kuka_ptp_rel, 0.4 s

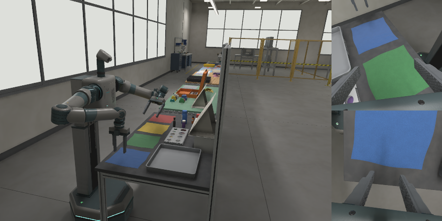R joints 81 83 -91 134 -98 84 -35, 390 -418 118, 0 0 -100, 100 -6 0, 59. L joints 57 44 -49 120 -72 81 -42, 451 81 224, -26 -67 -70, -93 36 0, 128. Torso joints 738. Base. Camera 990 -1729 832, -21 93 -29, 97 23 3

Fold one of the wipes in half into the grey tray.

R: PTP_REL {A1 0.06, A2 0.04, A3 0.05, A4 0.07, A5 0.07, A6 0.07, A7 0.02}
L: PTP_REL {A1 8.28, A2 -12.00, A3 -12.22, A4 -3.30, A5 -4.99, A6 -0.70, A7 14.77}
